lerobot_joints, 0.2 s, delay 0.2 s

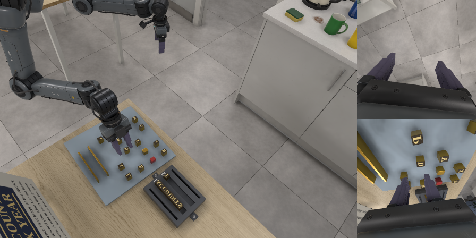R joints -13 3 35 118 25 -89 4, 303 -559 79, 18 -33 -93, 88 48 0, 36. L joints 27 -12 -22 72 1 -102 23, 545 18 74, 0 0 -100, 0 100 0, 94. Torso joints 527. Base. Camera 329 -1063 932, 19 56 -80, 97 -23 7
{"right_j1.pos": -13.2, "right_j2.pos": 3.3, "right_j3.pos": 34.8, "right_j4.pos": 117.6, "right_j5.pos": 25.3, "right_j6.pos": -89.0, "right_j7.pos": 4.3, "right_grip.pos": 39, "left_j1.pos": 27.4, "left_j2.pos": -11.7, "left_j3.pos": -21.8, "left_j4.pos": 72.2, "left_j5.pos": 1.3, "left_j6.pos": -101.8, "left_j7.pos": 23.3, "left_grip.pos": 100, "t1.pos": 526.7, "forward.pos": 0.0, "left.pos": 0.0, "turn_left.pos": 0.0}

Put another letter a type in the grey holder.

{"right_j1.pos": -26.6, "right_j2.pos": -3.8, "right_j3.pos": 31.1, "right_j4.pos": 130.2, "right_j5.pos": 26.9, "right_j6.pos": -87.8, "right_j7.pos": 7.5, "right_grip.pos": 39, "left_j1.pos": 27.4, "left_j2.pos": -11.6, "left_j3.pos": -21.8, "left_j4.pos": 72.2, "left_j5.pos": 1.3, "left_j6.pos": -101.8, "left_j7.pos": 23.3, "left_grip.pos": 100, "t1.pos": 526.6, "forward.pos": 0.2, "left.pos": 0.1, "turn_left.pos": 0.0}
